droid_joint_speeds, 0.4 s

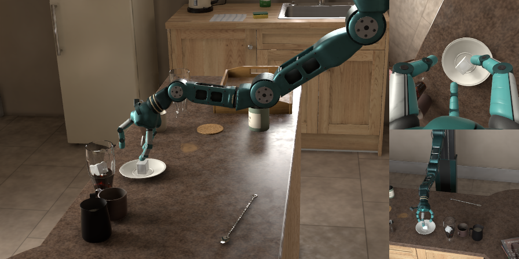R joints 0 48 48 10 -37 168, 767 22 88, 34 4 -94, -93 -13 -34, 76, tips 0 -46 152, 40 23 152, -40 23 152. Torso joints 761. Camera 191 1840 902, 19 -91 -37, -98 -19 -5

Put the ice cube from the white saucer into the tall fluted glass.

[0.00, 0.01, -0.05, 0.01, 0.05, -0.01, 0.48, 0.000, 0.000, 0.000, 0.000, 0.000, 0.000, 0.000, 0.000, 0.000, 0.005]
